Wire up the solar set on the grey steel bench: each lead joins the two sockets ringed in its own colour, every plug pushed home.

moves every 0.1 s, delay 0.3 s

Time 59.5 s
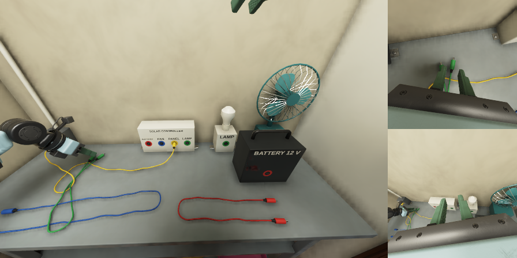C533 R526485333472550582595500533028e600501266 L391601352520586547592500462028e361550251

L505518509
L505516508
L503513505
L501510503
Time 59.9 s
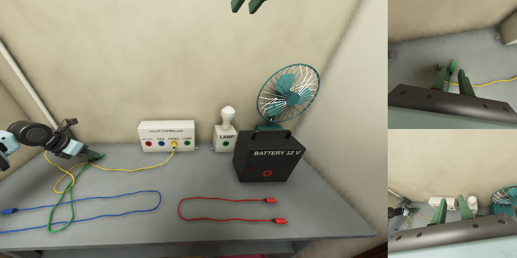C533 R526485333472550582595500533028e600501266 L393606354519586547592500462028e363552255

L501506502
L501503501499500500500
hold
hold
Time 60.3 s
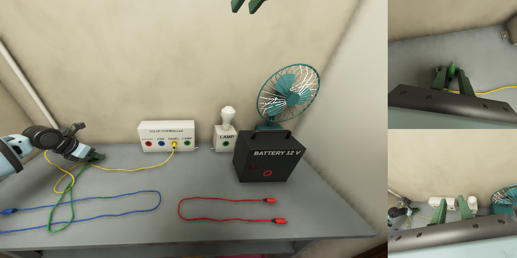C533 R526485333472550582595500533028e600501266 L393611356519586547592500462028e364553257

L500502501500500500472
hold
hold
hold
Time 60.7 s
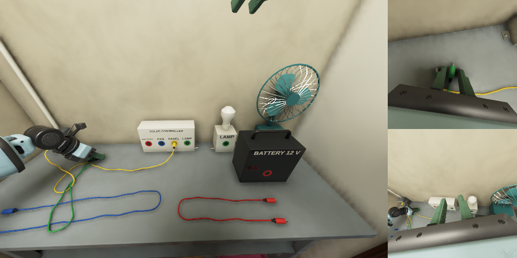C533 R526485333472550582595500533028e600501267 L393611357519587546592500462028e364554257

L500501500
L499497497
L498491494
L497480490
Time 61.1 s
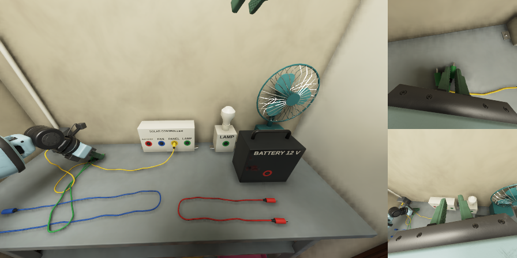C533 R526485333472550582595500533028e600501266 L393611357519587546592500462013e364554257

L500471487500499500500
L514463486500497500500
L530459487500495500500
L542462490500493500500
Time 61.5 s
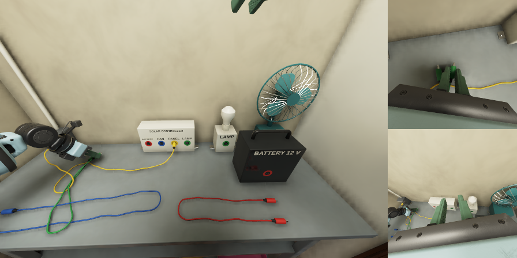C533 R526485333472550582595500533028e600501266 L393603353519587546593500462013e362551253

L549470492499492499500e507490517
L554478493499492499500e512492524
L557483494500493500500e517495531
L558490495500493500500e521495534
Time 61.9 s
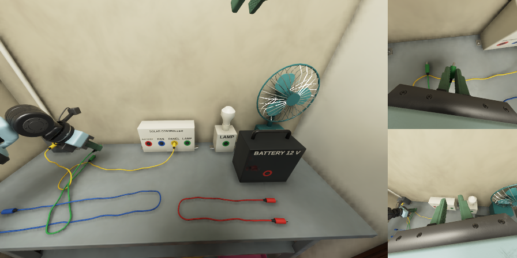C533 R526484333472550582595500533028e600501266 L409588348514587548596500472013e363548256

L559493497500493500500
L560497498500493499500
L560503498499493500500
L559504500500493500500e540499540
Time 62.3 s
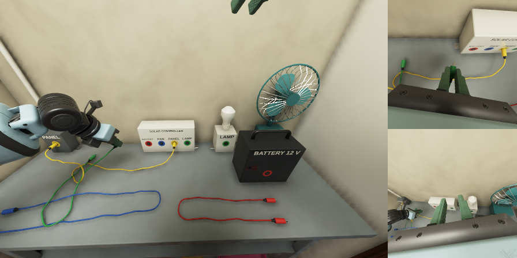C533 R526485334472550582595500533028e600501267 L434583347509586550598500482013e372547270

L559507502500493500500e544498538
L558510503500494500500e548500535
L558512504500494500500e551501531
L556518506500494500500e553505527
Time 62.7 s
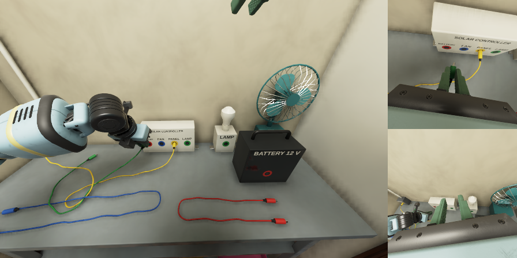C533 R526484333472550582595500533028e600501266 L460584347504587550600500492013e389545287

L554521507501495500500e552507522
L547523507500496500500
L538520507500497499500
L526518504
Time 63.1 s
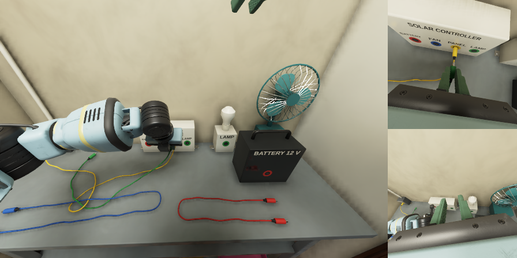C533 R526485333472550582595500532028e600501266 L484591350499587550600500501013e411547299

L516513502
L508506501501500500500
hold
L500500500
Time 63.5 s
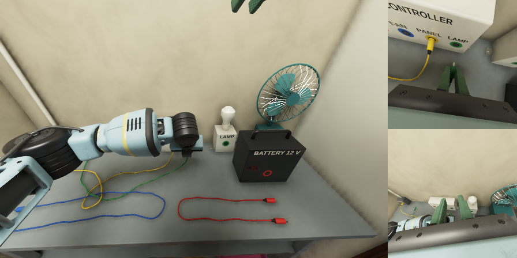C533 R526484333472550582595500533028e600501266 L496599352498587550600500504013e423551303

hold
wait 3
L497499506
L494499513
L494498516
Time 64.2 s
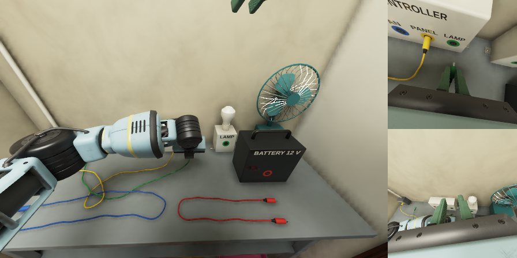C533 R526484333472550582595500533028e600501266 L497599352498586550600500504013e424552303

L495499515499499500500
L496499514
L497499514
L498499511
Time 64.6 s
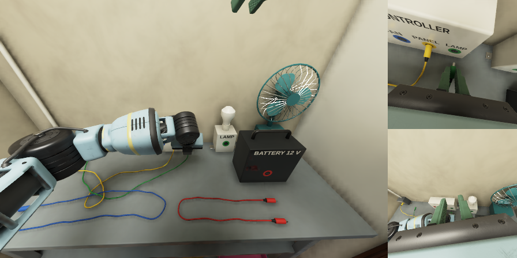C533 R526484333472550582595500533028e600501266 L495599358498587550600500505013e424552303

L499500507
L500500506
L500500507
L500500507
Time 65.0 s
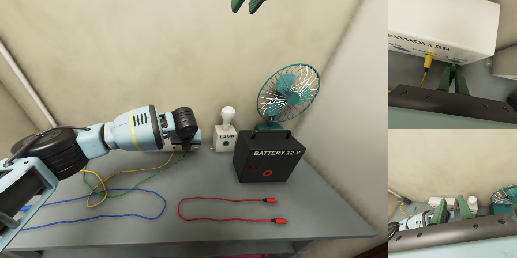C533 R526484333472550582595500533028e600501266 L494598362498587549600500505013e425552303

L499499508501500500500e503496501
L499499510
L499499512
L499499512
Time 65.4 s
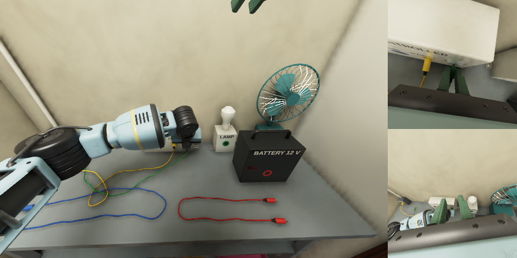C533 R526484333472550582595500533028e600501267 L494599365498587549600500505013e426551304

L499499514
hold
hold
L499499512
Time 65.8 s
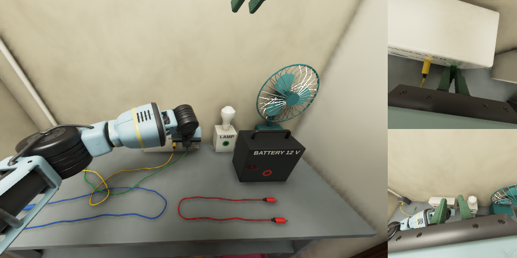C533 R526484333472550582595500533028e600501267 L494599366497588547600501504013e427551304

L499499510
L499499508
L499499507
L499499506
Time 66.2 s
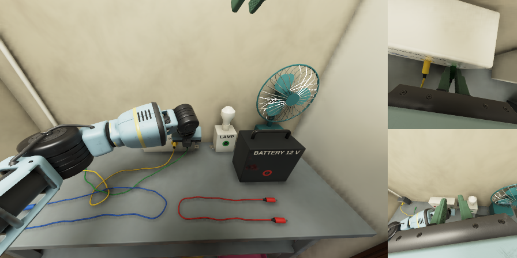C533 R526484333472550582595500533028e600501267 L494599366497588547600501504013e427551304

hold
hold
L499499505502500500515
L499499504
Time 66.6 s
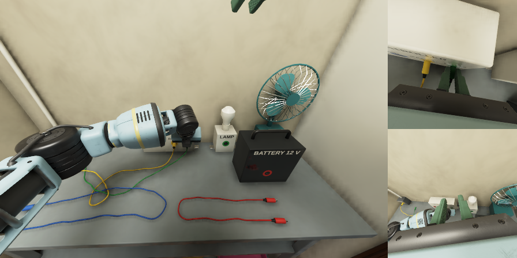C533 R526484333472550582595500533028e600501267 L494599366498588548600500504013e427551304

L500500501
L499500499
L499497497
L500493495
L500487492
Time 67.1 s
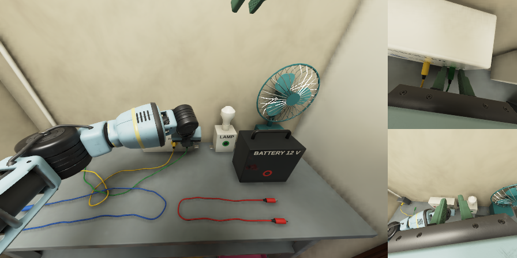C533 R526484333472550582595500533028e600501266 L493598366498587549600500504028e426551303

L498481489
L489473486e487484498
L477468484499499500500e476483495
L461471486498499500500e465486491
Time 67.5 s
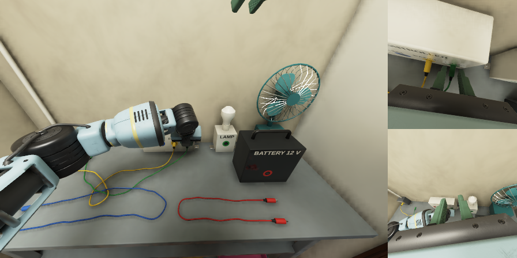C533 R526484333472550582595500533028e600501266 L493594363498587550600500504028e425549303

L449478490497500500500e456489486
L443483494497500500500
L441488495497500500500
L441493496496500500500
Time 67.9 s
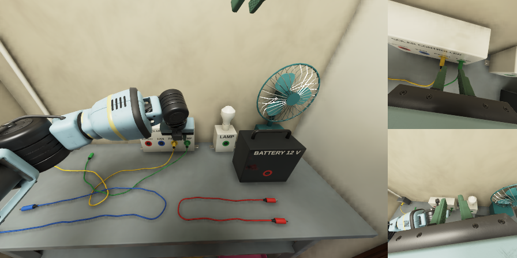C533 R526484333472550582595500533028e600501266 L481582357497587549600500505028e410543299

L442496497
L447499498497500501500e466500477
L456500498e474498480
L468501499498500500500
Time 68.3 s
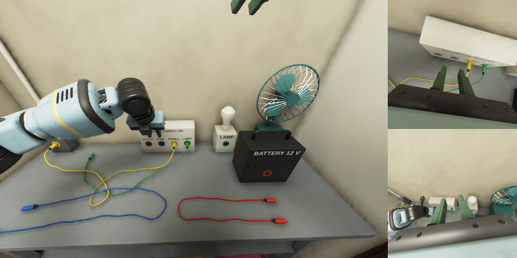C533 R526485334472550582595500533028e600501266 L459578355498589545600500505028e396543292

L479501499
L490503500
L497500500
hold
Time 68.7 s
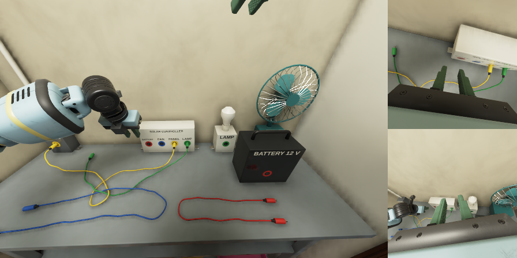C533 R526485334472550582595500533028e600502267 L439578354498591542600501505028e382544282

hold
hold
L488502501499498500500
L474505501499496500500
L460509501498495499500
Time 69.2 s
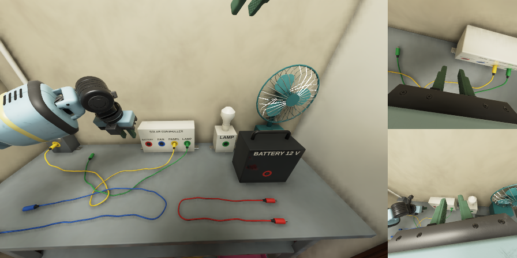C533 R526485334472550582595500533028e600502267 L437578354497591542600501505028e382544282

L450511501498494499500
L443515501498492499500
L440519501497492500500e482504478
L440524502497492500500e483504477
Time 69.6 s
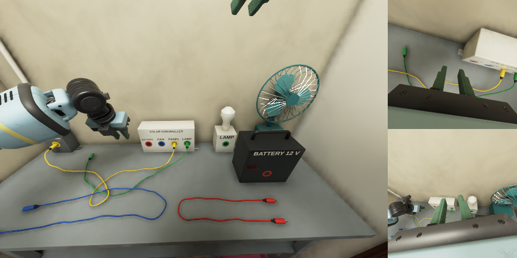C533 R526485334472550582595500533028e600502267 L425581354496592539599500510028e376546275

L442527502498493499500
L450528501498494499500
L461526501498496500500
L473521501499498500500
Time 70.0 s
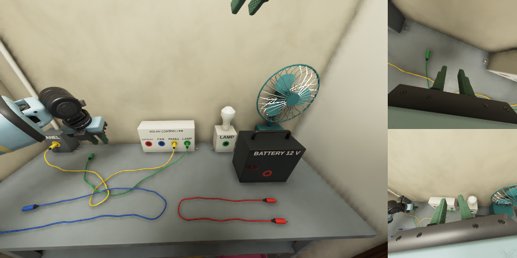C533 R526485333472550582595500533028e600501266 L399589354492593535598500522028e369548266

L483515501
L491508501
hold
hold
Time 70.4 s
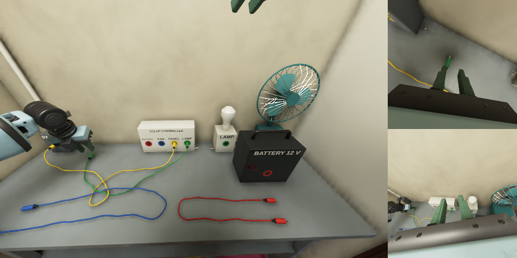C533 R526484333472550582595500533028e600501266 L384599354491594533596500527028e367550262

hold
hold
hold
L500505501500501500500
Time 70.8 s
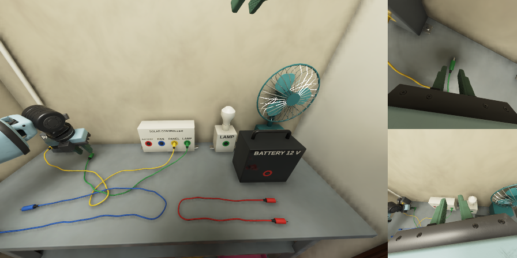C533 R526485333472550582595500533028e600501266 L382601354491594533596500527028e367551262

L499511503500503500500
L498516505500504500500
L498518505501504500500
L499517504
L499513503500501500500
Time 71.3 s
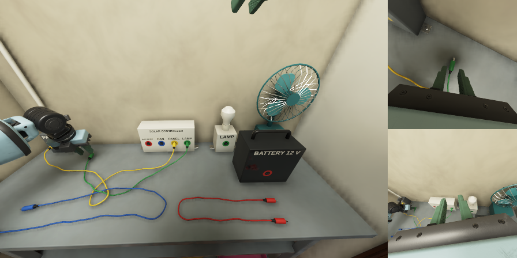C533 R526485333472550582595500533028e600501266 L382604355492594533597500524028e367552263

L500510502
L500506502
L500503501
hold
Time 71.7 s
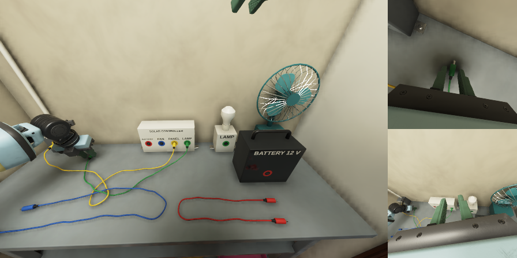C533 R526485333472550582595500533028e600501266 L381610357493594533598500521028e368554264

hold
L500502500500500500472
hold
hold
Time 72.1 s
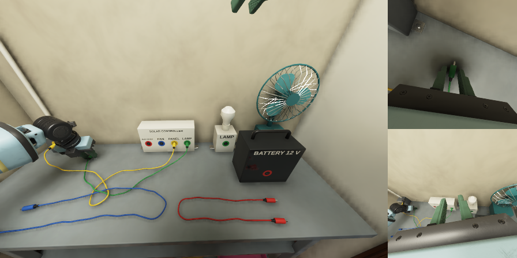C533 R526485333472550582595500533028e600501267 L382611357493594534598500521028e368554264

hold
L502501500
L502496498
L502488496
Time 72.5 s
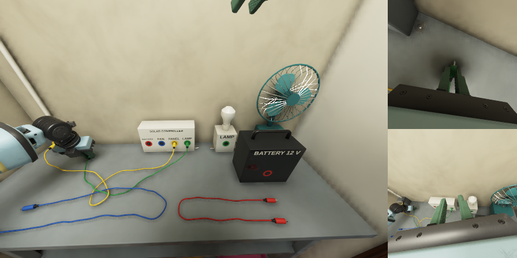C533 R526485333472550582595500533028e600501266 L381611357492594534598500521013e368554264

L504476492
L509468490500501499500e495489492
L525462489500502496500e497486496
L541459490500502494500
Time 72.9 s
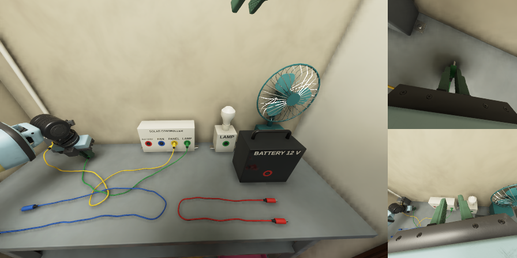C533 R526485333472550582595500533028e600501266 L383606355493594534598500521013e367552262

L552463492500502493500
L558470493501503492500
L562477494501503492500
L564482495501503492500
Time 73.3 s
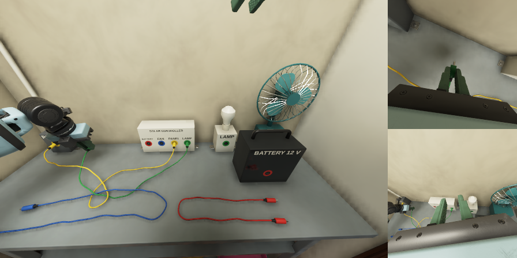C533 R526484333472550582595500533028e600501266 L398589351501594535598492518013e367547262

L565486496500503492500e515495521
L565490496500502493500
L566493496501502493500
L567497496501503493500
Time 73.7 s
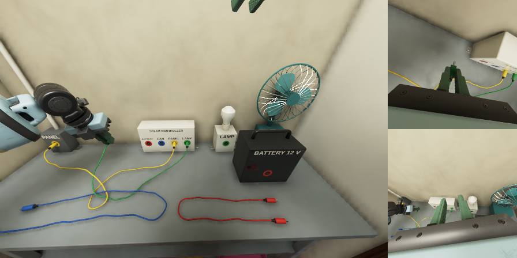C533 R526484333472550582595500533028e600501266 L425581349513593536597481514013e372546270

L566499498501503493500e526500526
L566501498501502493500e529500526
L566504498501502493500e531502525
L565507499501502493500e535505525
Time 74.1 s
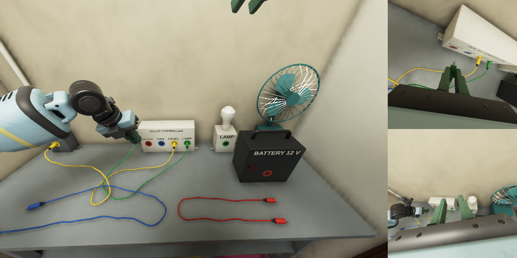C533 R526485333472550582595500533028e600501266 L450579348522591536595472511013e379546279

L565509500501502493500e537508524
L565511500501502494500e539508522
L564513500501502494500e542509520
L563515501501502494500e545510518
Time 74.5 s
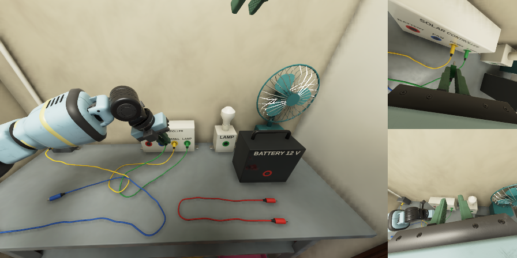C533 R526485334472550582595500532028e600501266 L482582348533587537592462507013e397548293

L562521501500501494500e546514515
L560523502500501495500e545515511
L551523503501501496500e539514507
L541523503501501497500
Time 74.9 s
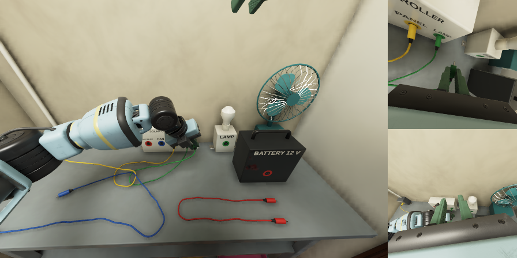C533 R526485333472550582595500533028e600501266 L510589349541584536589454505013e416552301

L528520503
L517514502
L507508501
L502503500
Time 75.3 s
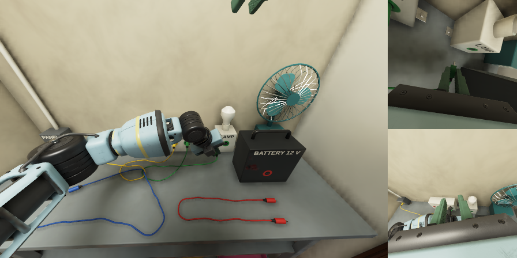C533 R526485333472550582595500533028e600501266 L528599350545582536587450503013e431558303

hold
hold
hold
hold
hold
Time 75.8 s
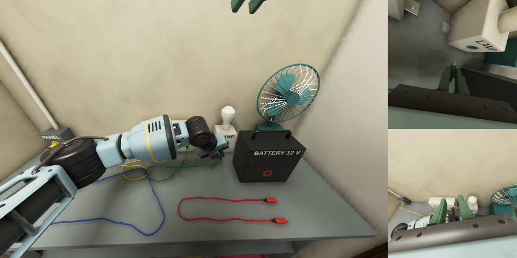C533 R526485333472550582595500533028e600501266 L530601350545582536587450503013e433559303

hold
L508498506
L516497512
L520496515500500499500
L517497515
L513497515
L509498514
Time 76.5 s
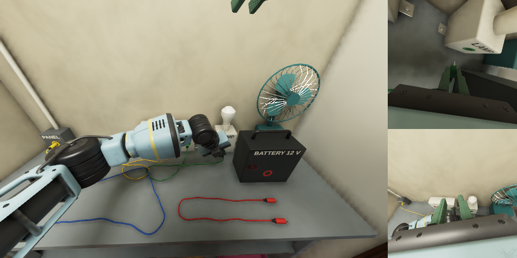C533 R526485333472550582595500533028e600501266 L534600354545582536587450503013e440559304

L505499510
L502500507
L500500507
L500499507
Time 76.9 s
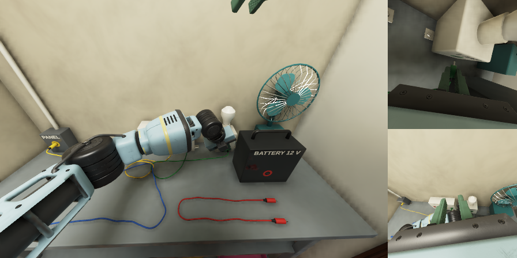C533 R526485333472550582595500533028e600501266 L539599360546581536586450503013e446558303

L500500507
L499500509
L499499512
L499499514
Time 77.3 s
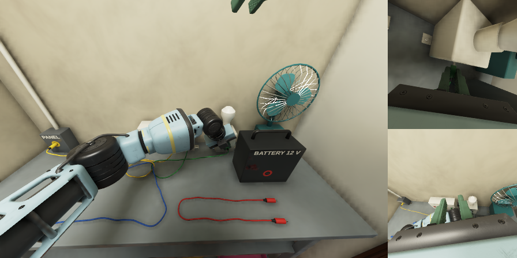C533 R526484333472550582595500533028e600501267 L539599362546582535586450503013e448558303

L499499516
L499499516
L499499515
hold
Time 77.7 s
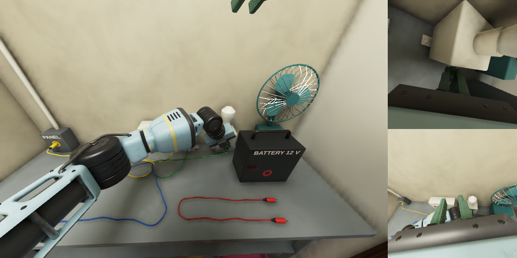C533 R526484333472550582595500533028e600501267 L539599364546582534587450504013e450558304

L499499513e499495501
L499499510
L499499508
L499499506
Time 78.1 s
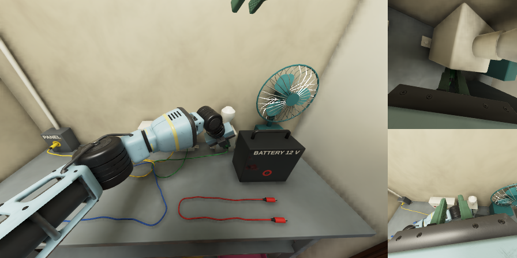C533 R526484333472550582595500533028e600501267 L539599365546583533587451504013e451557304

L499499505
hold
hold
R500501501500500500472 L499499505502499500521
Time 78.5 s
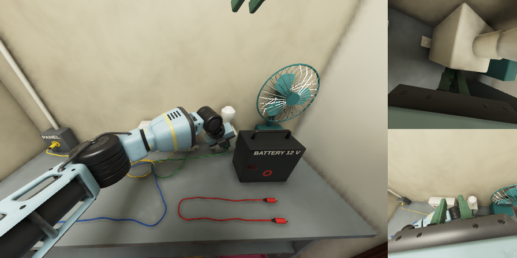C533 R526484333472550582595500533028e600501267 L539599364546582534587450503013e449557304

L499499504
L500500502
L500500498
R503503501499500499500 L498496496
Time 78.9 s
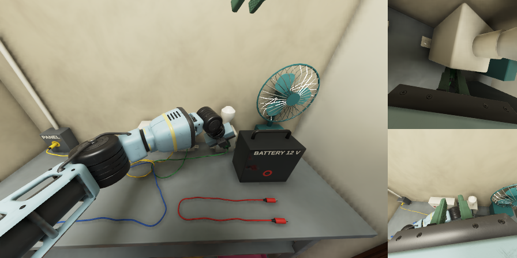C533 R526484333472550582595500533017e600501267 L539599365546581536587450503024e449557303

R505508504497500498500 L495492496
R506510506496499497500 L493487495
R506510506496499497500 L490483493500501500500
R507512507496499497500 L486477492500506503500
